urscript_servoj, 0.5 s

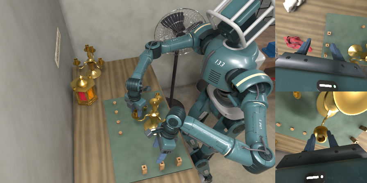R joints 86 1 -86 62 -94 92 -154, 522 34 180, -2 0 -100, -56 83 1, 39. L joints 84 64 -71 106 -104 93 32, 498 335 273, 31 8 -95, -11 -99 -11, 66. Torso joints 449. Base. Camera 652 745 1081, -14 -69 -72, -97 23 -3
servoj([1.4974, 0.0231, -1.5004, 1.0755, -1.6493, 1.6080, -2.6820]) # right
rq_move(165) # right
servoj([1.4737, 1.1125, -1.2354, 1.8494, -1.8127, 1.6290, 0.5652]) # left
rq_move(102) # left
set_torso([0.449])
set_base([0.000, 0.000, 0.0000])

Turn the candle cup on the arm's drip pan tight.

servoj([1.4982, 0.0184, -1.5018, 1.0692, -1.6510, 1.6081, -2.6960]) # right
rq_move(216) # right
